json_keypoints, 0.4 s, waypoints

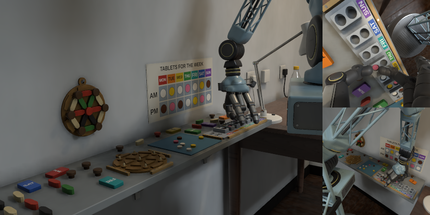R 376 -367 29, -7 10 -99, -58 80 13, 12, tips 0 -21 158, 30 109 169, 0 15 160, -30 115 165. Camera 169 947 340, 37 -91 -19, -93 -37 -4
{"arm": {"points": [384.9, -379.0, 147.9, 385.4, -379.7, 26.9, 366.5, -353.6, 31.0], "thumb": [0.0, -20.6, 157.7], "index": [30.3, 109.2, 168.6], "middle": [0.0, 15.2, 160.5], "ring": [-30.3, 114.6, 165.1]}}

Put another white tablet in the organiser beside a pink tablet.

{"arm": {"points": [384.9, -379.1, 147.8, 388.9, -384.7, 26.0, 362.9, -348.8, 31.7], "thumb": [0.0, -25.3, 157.8], "index": [30.3, 121.3, 159.9], "middle": [0.0, 23.2, 160.5], "ring": [-30.3, 122.6, 158.5]}}
